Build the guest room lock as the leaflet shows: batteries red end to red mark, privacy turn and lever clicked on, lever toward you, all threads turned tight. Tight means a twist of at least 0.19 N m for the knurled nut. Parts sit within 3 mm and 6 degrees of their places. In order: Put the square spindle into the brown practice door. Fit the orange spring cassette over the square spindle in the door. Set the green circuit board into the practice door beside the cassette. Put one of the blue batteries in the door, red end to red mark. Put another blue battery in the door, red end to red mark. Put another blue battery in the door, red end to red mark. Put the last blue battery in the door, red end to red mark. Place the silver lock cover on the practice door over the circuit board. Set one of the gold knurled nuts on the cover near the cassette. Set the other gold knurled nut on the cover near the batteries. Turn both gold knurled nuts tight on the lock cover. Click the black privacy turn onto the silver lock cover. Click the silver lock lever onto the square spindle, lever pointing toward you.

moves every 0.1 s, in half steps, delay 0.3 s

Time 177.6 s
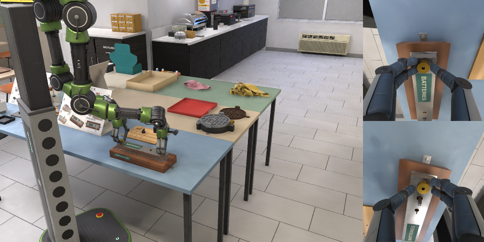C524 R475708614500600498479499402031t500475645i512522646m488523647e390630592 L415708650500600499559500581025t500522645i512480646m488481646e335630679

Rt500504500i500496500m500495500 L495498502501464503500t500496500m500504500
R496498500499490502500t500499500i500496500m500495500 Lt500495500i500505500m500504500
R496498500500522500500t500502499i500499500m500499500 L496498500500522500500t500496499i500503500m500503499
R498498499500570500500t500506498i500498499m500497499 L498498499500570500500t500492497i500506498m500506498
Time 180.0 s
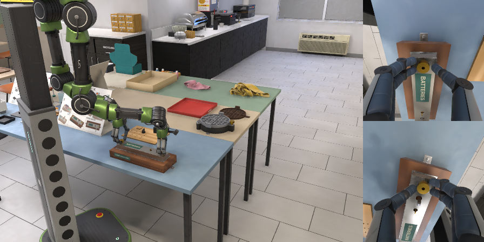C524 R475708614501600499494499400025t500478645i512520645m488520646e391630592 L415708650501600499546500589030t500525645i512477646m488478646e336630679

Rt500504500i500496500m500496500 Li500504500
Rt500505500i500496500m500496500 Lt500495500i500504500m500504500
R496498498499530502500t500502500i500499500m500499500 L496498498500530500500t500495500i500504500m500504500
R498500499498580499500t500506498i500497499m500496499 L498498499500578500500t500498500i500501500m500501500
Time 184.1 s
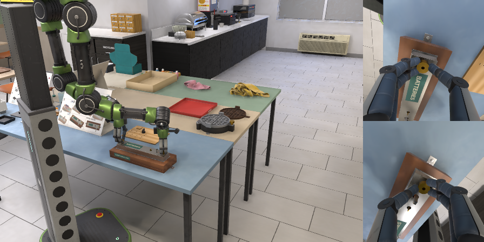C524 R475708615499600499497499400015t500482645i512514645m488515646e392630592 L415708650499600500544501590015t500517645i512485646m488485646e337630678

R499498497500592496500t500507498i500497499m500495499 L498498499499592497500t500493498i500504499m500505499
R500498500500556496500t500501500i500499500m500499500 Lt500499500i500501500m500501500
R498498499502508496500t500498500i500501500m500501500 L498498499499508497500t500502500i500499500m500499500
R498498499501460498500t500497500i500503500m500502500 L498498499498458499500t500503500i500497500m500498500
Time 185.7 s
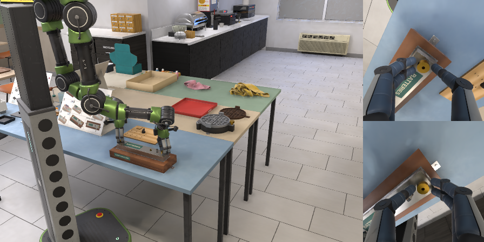C524 R475708614501600500552499415029t500476645i512522647m488523647e400630593 L415708650501600500487500599029t500524645i512477647m488478647e344629674

R498500499499574502500t500506498i500497499m500497499 L498498499500574500500t500493497i500505498m500505498
R498500499500618500500t500509496i500494497m500494497 L498500499500618500500t500489496i500509497m500507497
R500498500500640500500t500510496i500494498 L498500499500640500500t500488495i500509497m500508497
R500496500499648497500t500511496i500494498m500494498 L498498499500648500500i500507498m500507498
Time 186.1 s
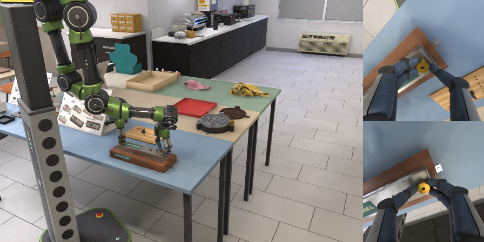C524 R475708614500600500563500423020t500480646i512517647m488517647e403630593 L415708650500600500474500596019t500519646i512482647m488483647e346628673

R500496500499650497500 L498498499501650498500t500489496m500507498
R501496498502642496500t500511496i500493498m500494498 L498498499501644498500
R499496497502628496500m500493498 L498498499501628498500
R499496497500614496500t500510497 L498498499499614497500
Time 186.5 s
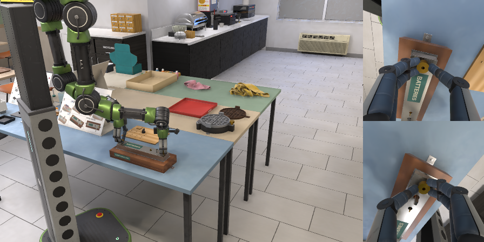C524 R475708615499600499492499400016t500482644i512515645m488515645e391630592 L415708650499600500548501588015t500517644i512485646m488485645e336630679

R500496500500586496500t500505498i500497499m500497499 L498498499499584497500t500495498i500503499m500503499
Rt500500499i500501500m500501500 Lt500501500i500499500m500499500
R498498499499498497500t500498500i500502500m500502500 L498498499499498497500t500502500i500498500m500498500
R498498499500450500500t500497500i500503500m500503500 L498498499499452497500t500503500i500497500m500497500
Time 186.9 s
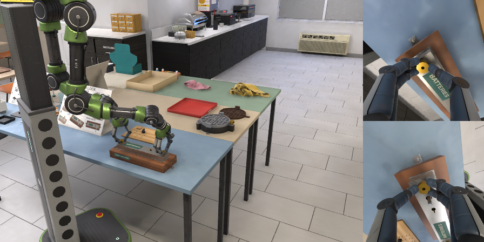C524 R475708614498600499424498435015t500482644i512514645m488515645e381628590 L415708650498600501596501528015t500517644i512485646m488485646e326630685

R498498499500418500500t500497500i500504500m500503500 L497498501499418497500t500503500i500496500m500496500
R500498500501390498500m500503500 L499500502500392500500t500503500
R499498502501372498500i500502500 L499500502500372500500
R501498503503358499500 L500498500500358500500
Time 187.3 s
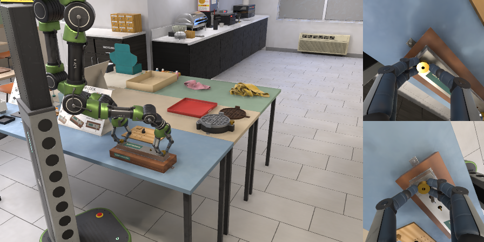C524 R475708614499600499418499443020t500480644i512516646m488517646e380628589 L415708649500600501598500519019t500520645i512483646m488483646e325629686

R499498502502352501500 L498498499503352499500i500498500m500498500
R500498500502350501500t500499500i500503500m500502500 L498498499502350501500t500501500m500497500
R498498499501350503500t500499501i500501501m500501501 L498498499502352501500t500500501i500500501m500500501
R497498501501386503500t500502501i500497501m500497501 L497498501502386501500t500497501i500504501m500503501
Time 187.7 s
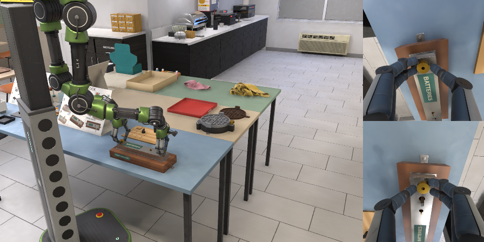C524 R475708614500600499464499407024t500478644i512519646m488520646e387629592 L415708650500600499571501571025t500522645i512480646m488480646e333630681

R496496500501434503500i500497501m500497501 L496496503501434503500
Rt500504500i500496500m500496500 L496498503501474503500t500495500i500505500m500505500
R496496500499496502500t500504500i500497500m500496500 L496498500499496502500t500499500i500501500m500501500
R497498501497534501500t500501500i500499500m500499500 L496500498500536500500t500496499i500504499m500503499
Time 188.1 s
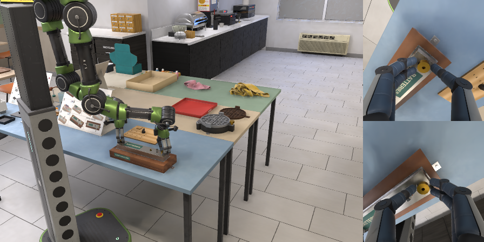C524 R476708614501600500548499413027t500477645i512521646m488521646e401630593 L415708649501600500492500600027t500523645i512479646m488479646e345629674

R500500500498584499500t500503499i500497499m500498499 L498500499500584500500t500493497i500506497m500505498
R500500500500624500500t500508497i500494498m500494498 L498500499500624500500t500495498i500505498m500504499
R498498499501644498500t500512495i500491496m500491496 L500498500500642500500t500494498i500505499m500504499
R498496499501648498500m500492497 L498498499500648500500t500493498m500504499
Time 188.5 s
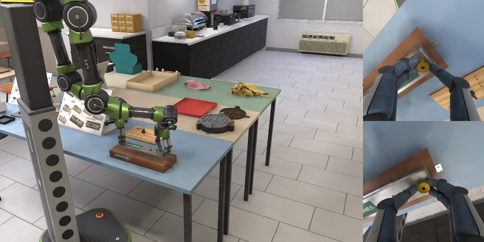C524 R475708614500600500560500420019t500480645i512516647m488517647e402630593 L415708650500600500478500597020t500519646i512482647m488483647e346629673

R498496499501650498500t500512496i500493498 L498498499501650498500t500492497i500506498m500505498
R500496500501638498500m500492498 L498498499501640498500t500491497m500506498
R498496499502624496500 L498498499499624497500t500489496i500507497m500507497
R498496499500610496500t500510497i500494498m500493498 L498496499499608497500t500490497i500506498m500506498
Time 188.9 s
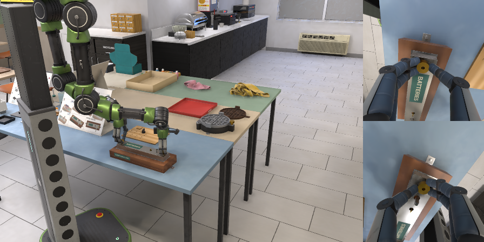C524 R475708614499600499487499401015t500482644i512513645m488515645e390630592 L415708650499600500552501586016t500518645i512485646m488485646e336630679

R500496500500578496500t500504499i500497499m500497499 L500496500499576497500t500496499i500503499m500503499
R500496500500538496500t500499500i500501500m500501500 Lt500501500i500499500m500499500
R500498500499486497500t500498500i500502500m500502500 L498498499499488497500t500502500i500498500m500498500
R498498499498442499500t500497500i500503500m500503500 L498498499499442497500t500504500i500497500m500497500
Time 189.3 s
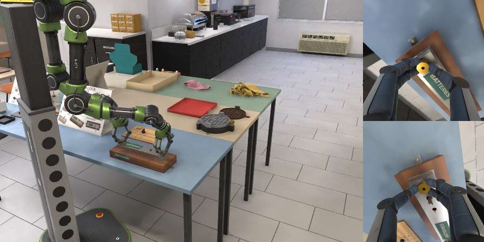C524 R475708614498600500422499437015t500482645i512514646m488515646e381628590 L415708650499600501597501526015t500517645i512485646m488485646e326630685

R500498500500412500500t500496499i500504499m500504499 L498500499498410499500t500504500i500496500m500496500
R499498502500386500500i500503500 L499500502500386500500t500504500i500496500
R499500502503368499500t500498500i500503500m500503500 L499500502500370500500t500502500i500496500m500497500
R499498502503356499500i500504501m500503501 L500498500501358498500i500497500m500497500
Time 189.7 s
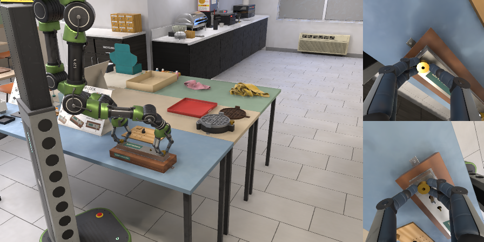C524 R475708614500600500416499445019t500480645i512515646m488516646e380628589 L415708650500600501599500515019t500519645i512484646m488483646e325630685

R499498502502352501500i500504501m500503501 L498498499503352499500t500501500i500497500
R497498501502350501500i500504501 L497498501502350501500
R497498501501356503500t500502500i500497500m500497500 L497498501501354503500t500498500i500503500m500502500
R496498500501394503500t500504501i500495500m500495500 L497498501501394503500t500496500i500504500m500504500
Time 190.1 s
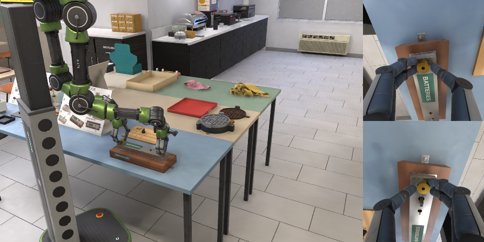C524 R475708614501600499479499402026t500476645i512519646m488520646e388629592 L415708650500600499559501580027t500523645i512479646m488479646e334630680

hold
Rt500504500i500495500m500495500 L495498502t500496500i500504500m500504500
R496496500i500499500m500499500 Lt500496500i500504500m500504500
Rt500504498i500498499m500498499 Lt500499500i500501500m500500501
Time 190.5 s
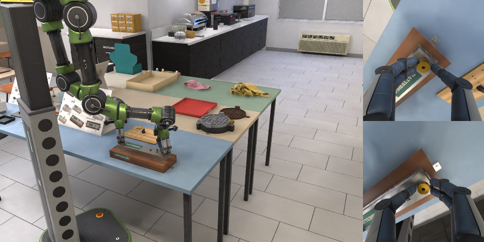C524 R476708615501600500557499418025t500478645i512520647m488520646e401630593 L415708650501600500482500598026t500522645i512479646m488479646e345629674

Rt500508497i500495498m500495498 Lt500495498i500504498m500503499
Rt500510496i500492497m500493497 Lt500492497i500506498m500506498
Lt500490496i500507497m500507497
Rt500509497m500494498 Lt500490497i500508498m500507498
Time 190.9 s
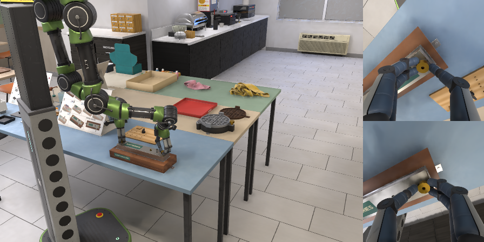C524 R475708614501600500564500423019t500481645i512516647m488517646e403630593 L415708650500600500473500596019t500519645i512483647m488483646e347628673

Rt500508498i500494498m500495499 L498498499m500507498
R500498500500522500500t500507498i500495498m500496499 L498498499500522500500t500490497
R500498500500568500500 L499498497500568500500t500490496m500508497
R500498500500612500500 L501498498500612500500t500489496i500508497
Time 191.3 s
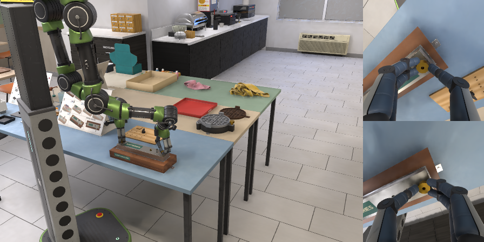C524 R475708615500600500564500423016t500482644i512515646m488515645e403630593 L415708650500600500473500596015t500517644i512484646m488484646e347628673

R500498500500640500500t500508497i500494498m500495498 L498498499501638498500
R501498498501648498500t500510497i500493498m500494498 L498498499501648498500
R501498498501650498500t500511496i500492498m500493498 L498498499501652498500
R499498497501644498500 L499498497501644498500
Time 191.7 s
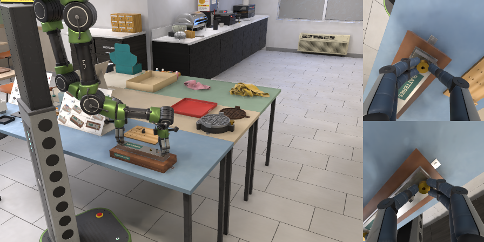C524 R475708615500600499537500407016t500482645i512515646m488515646e398630593 L415708650499600500504500600015t500517645i512485646m488485646e343629675

R499498497502630496500 L499498497501630498500
R499498497500614496500i500493497 L499498497499616497500
R501498498500586496500t500505499i500496499m500496499 L498498499499588497500t500494498i500503499m500503499
R501498498500550496500t500499500i500500499m500500499 L498498499499552497500t500499500i500500501m500500501
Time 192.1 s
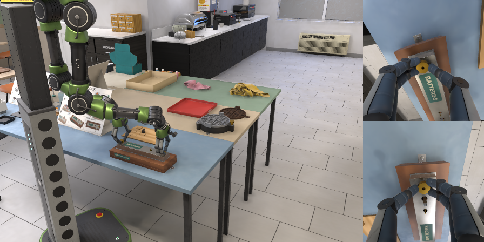C524 R475708614498600499453498412015t500482645i512514646m488515646e385629591 L415708650499600500579501561015t500517645i512485646m488485646e331630682

R499498497499504497500t500498500i500501500m500501500 L498498499499502497500t500502500i500499500m500499500
R498498499498456499500t500497500i500503500m500503500 L498498499498454499500t500503500i500498500m500498500
R498498499500420500500t500497500i500504500m500504500 L498500499500420500500t500504499i500496499m500496499
R499500502500392500500t500497500i500504500m500504500 L500500500500394500500t500503500
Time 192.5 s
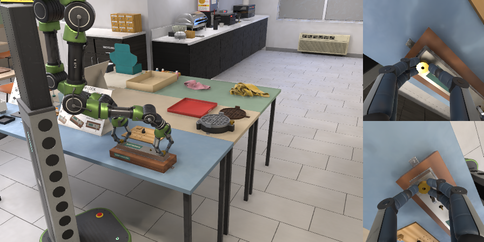C524 R475708614500600500413500451017t500481645i512515646m488516646e379628589 L415708650500600501600500509017t500518645i512484646m488484646e324629686

R499500502502372501500t500497500i500503500 L499500502501374498500t500503500i500496500m500497500
R499498502502360501500 L499498502501360498500t500501500i500498500
R499498502503352499500t500499500i500503500m500502500 L497498501503352499500i500498501m500497501
R497498501502350501500i500503500m500502500 L497498501502350501500t500501501i500498501
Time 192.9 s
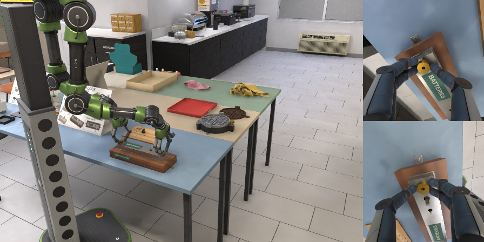C524 R475708614500600499444499417025t500477645i512519646m488519646e382629590 L415708649500600500585501553024t500522645i512481646m488481645e328630684

R497498501502350501500i500500501m500501500 L497498501502350501500i500499501m500499501
R497496501501382503500t500504500i500496500m500496500 L497498501501382503500t500497500i500504500m500504500
R497496501501430503500i500496500m500496500 L497498501501430503500t500495500i500505500
Ri500495500m500496501 Lt500495500i500505500m500505500
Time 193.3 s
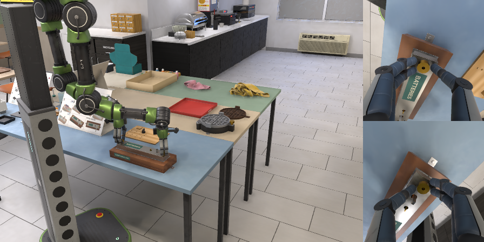C524 R475708614501600499527499404028t500476645i512521646m488521646e394630592 L415708650501600500514500599028t500523645i512478646m488479646e339630677

Rt500504500i500496500m500496500 Lt500496500i500504500m500504500
R496498500499530502500t500499500i500500501m500500501 L496498500500530500500t500498499i500502499m500501499
R498500499499578502500t500503499i500498499m500498499 L498498499500580500500t500494497i500505498m500504498
R498500499500620500500t500508497i500495498m500495498 L498498499500622500500t500489495i500509496m500507497
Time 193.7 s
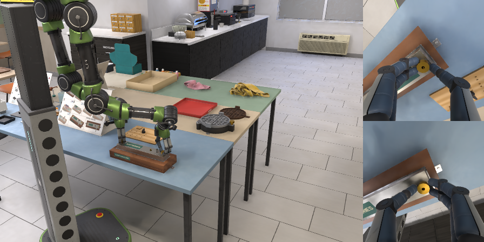C524 R475708614501600500563500422022t500479645i512518646m488518646e403630593 L415708650501600500474500596021t500520645i512482647m488482646e347628673

R498498499500642500500t500514495i500490496m500490496 L498498499500642500500t500489496m500507498
R498496499501648498500 L498498499500648500500t500489496i500507498m500507498
R498496499501650498500m500493498 L498498499501650498500
R498496499501640498500 L498498499501642498500
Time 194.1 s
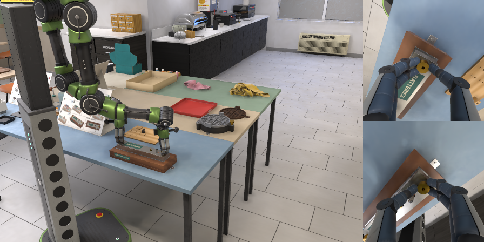C524 R475708614500600499523500403017t500481645i512515646m488515646e398630592 L415708650500600500519500598015t500518644i512485645m488485645e342629675

R500496500500626496500 L498498499502626496500
R498496499500612496500t500510497i500493498m500494498 L498498499499612497500t500491497i500506498m500506498
R500496500500582496500t500505499i500497499m500497499 L498498499499580497500t500496499i500502499m500503499
Rt500499500i500501500m500501500 Lt500501500i500499500m500499500
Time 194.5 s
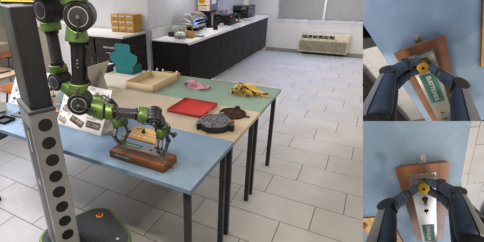C524 R475708614498600499441498419015t500482644i512514646m488514646e384629591 L415708650499600500587501550015t500517644i512485646m488486645e330630683

R500498500499492497500t500498500i500502500m500502500 L498498499499492497500t500502500i500498500m500498500
R498498499498446499500t500497500i500503500m500503500 L500498500499448497500t500503500i500497500m500497500
R498498499500414500500t500496500i500504500m500504500 L500498500498414499500t500503500i500496500m500496500
R499498502500388500500 L500498500500390500500
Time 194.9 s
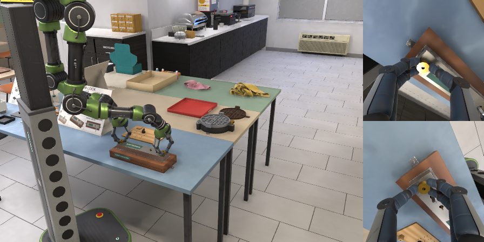C524 R475708614500600500413500451018t500481645i512515646m488516646e379628589 L415708649500600501600500509017t500519645i512484646m488485646e324629686

R499498502503370499500 L499500502500370500500t500501500i500497500m500497500
R501498503503356499500i500503500m500503500 L500498500501358498500m500498500
R500498500502352501500i500503500 L498498499503352499500t500501500i500497500m500497500
R498498499502350501500i500503500m500503500 L497498501502350501500m500497501
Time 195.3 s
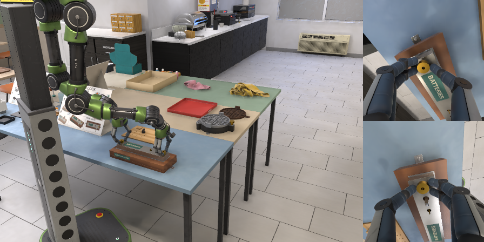C524 R475708614499600499440498420024t500477645i512518646m488519646e382629591 L415708650500600500588501548023t500522645i512481646m488481646e328630684

R498498499501354503500t500501501i500498501m500498501 L497498501502352501500t500499501i500501501m500500501
R497498501501390503500t500504500i500496500m500496500 L496498503501390503500t500497501i500503501m500503501
R496496503501438503500i500496500m500496500 L497498501501438503500
Rt500505500i500495500m500495500 L495498502501478503500t500495500i500505500m500505500
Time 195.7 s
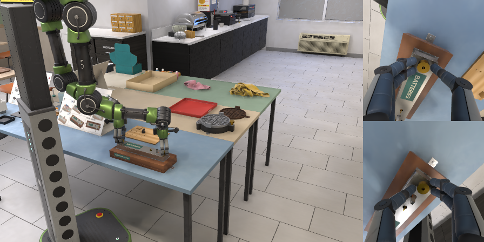C524 R475708614501600499531499405028t500476645i512522646m488522646e395630592 L415708650501600499510500599027t500523645i512478646m488478646e340629677

R496496500499498502500t500505500m500496500 L496498500501500503500t500499500i500501500m500501500
R496498498497540501500t500501500i500499500m500499500 L496498498500540500500t500495498i500504499m500504499
R498500499497588501500t500504498i500498499m500497499 L499498497500588500500t500491496i500508497m500507497
R498500499500626500500t500508496i500495497m500495497 L498500499500626500500t500489496i500509497m500508497
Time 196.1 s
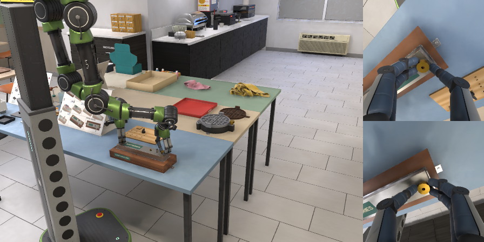C524 R475708615501600501564500423021t500480645i512518646m488518646e403630593 L415708650501600500473500596021t500520646i512481647m488481647e347628673

R498498499501644498500m500495498 L500498500500644500500t500489496
R498498499501650498500t500509497i500495498m500495498 L500498500500650500500t500488496m500507498
R498496499501650498500t500510496i500494498m500495498 L499498497501650498500i500506498
R500496500502638496500m500494498 L499498497501638498500
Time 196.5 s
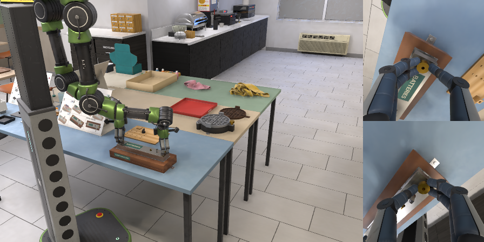C524 R475708614500600499529499404017t500481645i512515646m488516646e397630592 L415709650500600500512500599015t500517645i512485646m488485645e342629676

R499496497502622496500t500511496i500493498m500493498 L498498499499624497500
R499496497500606496500t500509497i500494498m500495498 L498498499499608497500t500491497i500505498m500506498
R501496498500574496500t500503499i500498499m500498499 L498496499499574497500t500497499i500502499m500502499
R500496500500534496500t500499500i500501500m500501500 L498498499499536497500t500501500i500499500m500499500
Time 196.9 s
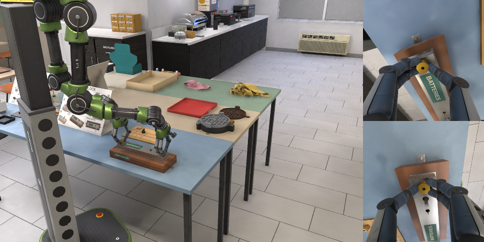C524 R475708614498600499438498421016t500482644i512515645m488515645e384629591 L415709650499600501588501547015t500517645i512485646m488485646e330630683

R498496499499482497500t500498500i500503500m500502500 L498498499499482497500t500502500i500498500m500498500
R498498499498440499500t500497500i500503500m500503500 L498498499499440497500t500503500i500497500m500497500
R498498499500410500500t500497500i500503500m500503500 L498498499499410497500t500504500i500496500m500496500
R499498502500384500500 L499500502500386500500i500496500
